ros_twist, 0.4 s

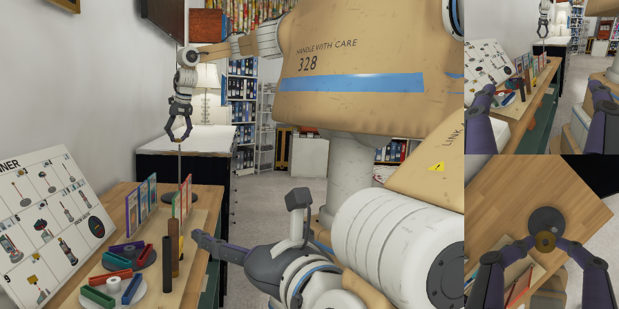R 152 -683 1053, 4 -29 -95, -99 -13 0, 26, tips 0 -16 146, 0 26 146. L 382 135 1040, -26 -96 -7, -97 26 1, 126, tips 0 75 146, 0 -74 147. Base. Camera 632 474 1223, -53 -83 -18, -85 53 3

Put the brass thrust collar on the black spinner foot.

right_twist: {linear: {x: -0.026, y: -0.028, z: -0.007}, angular: {x: -0.54, y: -0.07, z: 0.01}}
right_gripper: {position: 0.011}
right_thumb: {thumb_x: 0.000, thumb_y: 0.000, thumb_z: 0.000}
right_index: {index_x: 0.000, index_y: 0.000, index_z: 0.000}
left_twist: {linear: {x: 0.000, y: 0.000, z: 0.000}, angular: {x: 0.00, y: 0.00, z: 0.00}}
left_gripper: {position: 0.126}
left_thumb: {thumb_x: 0.000, thumb_y: 0.000, thumb_z: 0.000}
left_index: {index_x: 0.000, index_y: 0.000, index_z: 0.000}
cmd_vel: {linear: {x: 0.000, y: 0.000}, angular: {z: 0.000}}
